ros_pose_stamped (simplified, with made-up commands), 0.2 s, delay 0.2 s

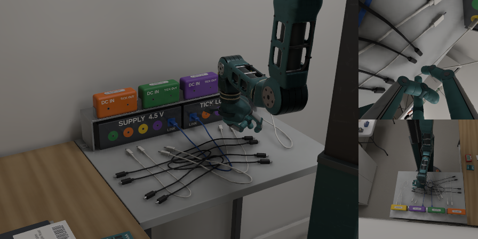R 287 -214 879, -19 -61 -77, -23 -73 64, 25, tips 0 30 106, 14 8 152, -14 8 152. Base. Camera -411 1004 1563, 57 -70 -43, -77 -63 0
pose: {position: {x: 0.2875, y: -0.2142, z: 0.8792}, orientation: {x: 0.929, y: -0.141, z: -0.051, w: 0.337}}
gripper: {position: 0.0248}
thumb: {thumb_x: 0.0000, thumb_y: 0.0295, thumb_z: 0.1062}
index: {index_x: 0.0141, index_y: 0.0081, index_z: 0.1522}
middle: {middle_x: -0.0141, middle_y: 0.0081, middle_z: 0.1522}
base: {forward: 0.0000, left: 0.0000, turn_left: 0.000}

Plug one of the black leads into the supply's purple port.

pose: {position: {x: 0.2894, y: -0.2148, z: 0.8756}, orientation: {x: 0.925, y: -0.167, z: -0.060, w: 0.336}}
gripper: {position: 0.0246}
thumb: {thumb_x: 0.0000, thumb_y: 0.0294, thumb_z: 0.1063}
index: {index_x: 0.0140, index_y: 0.0080, index_z: 0.1522}
middle: {middle_x: -0.0140, middle_y: 0.0080, middle_z: 0.1523}
